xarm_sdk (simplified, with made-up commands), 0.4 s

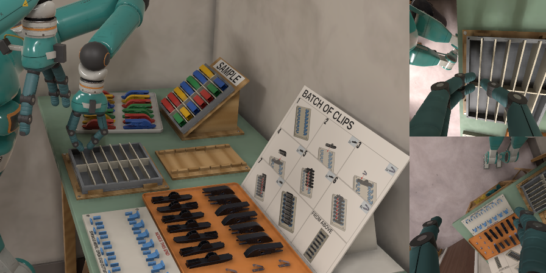R 382 -255 1113, 0 0 -100, 0 100 0, 126, tips 0 -75 146, 12 74 147, -12 74 147. L 299 129 872, -10 -6 -99, 84 53 -12, 8, tips 0 13 145, 12 -12 147, -12 -12 146. Base. Camera 881 -1247 1545, -18 90 -40, 98 21 5
right.set_servo_cartesian([381.7, -255.3, 1112.5, -180.0, -0.2, 179.9])
right.set_gripper_position(850)
right.move_thumb(0.0, -74.9, 145.6)
right.move_index(11.5, 73.7, 146.7)
right.move_middle(-11.5, 73.6, 146.7)
left.set_servo_cartesian([299.4, 128.8, 872.2, -173.2, -0.4, 122.2])
left.set_gripper_position(52)
left.move_thumb(0.0, 13.2, 145.3)
left.move_index(11.5, -11.6, 146.7)
left.move_middle(-11.5, -11.8, 146.5)
base.move(0.0, 0.0, 0.0)

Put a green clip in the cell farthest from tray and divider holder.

right.set_servo_cartesian([381.8, -255.2, 1112.5, -180.0, -0.2, 179.9])
right.move_index(11.5, 73.6, 146.8)
left.set_servo_cartesian([299.5, 129.0, 878.4, -173.1, -0.5, 122.1])
left.set_gripper_position(76)
left.move_thumb(0.0, 15.4, 146.4)
left.move_index(11.5, -14.2, 147.7)
left.move_middle(-11.5, -14.4, 147.5)
base.move(0.0, 0.1, 0.0)
